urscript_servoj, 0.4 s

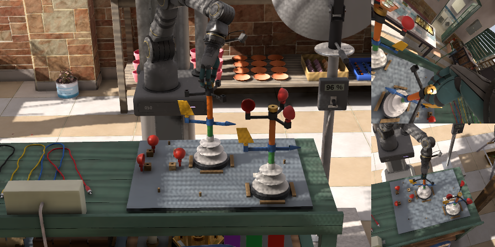R joints -25 22 8 72 -35 71 69, 529 194 1152, -4 2 -100, 87 -49 -5, 19, tips 9 23 104, 18 53 105, 3 57 105. Torso joints 585. Base. Camera 2282 200 1891, -89 -4 -45, -3 100 -3
servoj([-0.4449, 0.3911, 0.1412, 1.2622, -0.6108, 1.2425, 1.2086])
rq_move(194)
set_thumb([0.009, 0.023, 0.104])
set_index([0.018, 0.053, 0.105])
set_middle([0.003, 0.057, 0.105])
set_torso([0.585])
set_base([0.000, 0.000, 0.0000])

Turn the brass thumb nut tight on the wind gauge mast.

servoj([-0.4766, 0.4351, 0.1211, 1.1998, -0.6274, 1.3240, 1.3085])
rq_move(242)
set_thumb([0.019, 0.040, 0.099])
set_index([0.017, 0.044, 0.101])
set_middle([0.003, 0.048, 0.102])
set_base([0.000, 0.000, -0.0001])
